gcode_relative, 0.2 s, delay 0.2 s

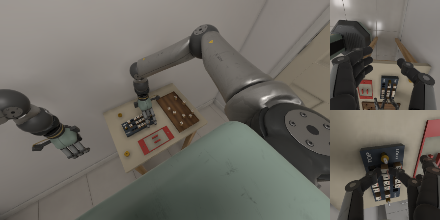R 516 -144 849, -16 10 -98, -99 -1 16, 10, tips 0 -15 144, 23 78 145, 0 13 146, -23 77 145. L 472 200 948, 0 0 -100, 100 0 0, 52, tips 0 35 145, 23 -34 147, 0 -34 147, -23 -34 147. Base. Head -31 56. Camera 117 -37 1500, 48 -29 -83, -52 -85 0

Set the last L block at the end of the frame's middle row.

T1 G91 G1 X-0.7 Y1.4 Z-1.9 A-1.3 B-1.3 C0.0 S0.0
T2 G91 G1 X-0.1 Y0.3 Z0.0 A0.0 B0.0 C0.0 S51.5
